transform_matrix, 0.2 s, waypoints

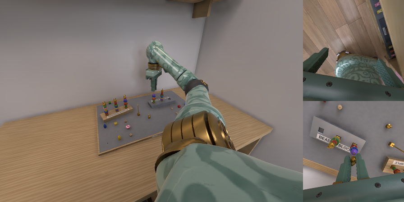R 304 -697 984, 0 -1 -100, 19 98 -1, 13. L 385 147 582, 0 0 -100, 0 -100 0, 110. Base. Head -74 32. Camera 139 -86 1286, 24 -82 -53, -96 -28 0
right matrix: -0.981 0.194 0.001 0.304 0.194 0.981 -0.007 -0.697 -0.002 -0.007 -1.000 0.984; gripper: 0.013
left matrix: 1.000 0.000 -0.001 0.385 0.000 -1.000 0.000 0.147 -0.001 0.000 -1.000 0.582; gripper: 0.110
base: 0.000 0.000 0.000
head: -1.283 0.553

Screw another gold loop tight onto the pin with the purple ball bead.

right matrix: -0.981 0.193 0.002 0.305 0.193 0.981 -0.007 -0.696 -0.003 -0.007 -1.000 0.979; gripper: 0.000
left matrix: 1.000 0.000 0.000 0.384 0.000 -1.000 0.000 0.147 0.000 0.000 -1.000 0.582
head: -1.281 0.554
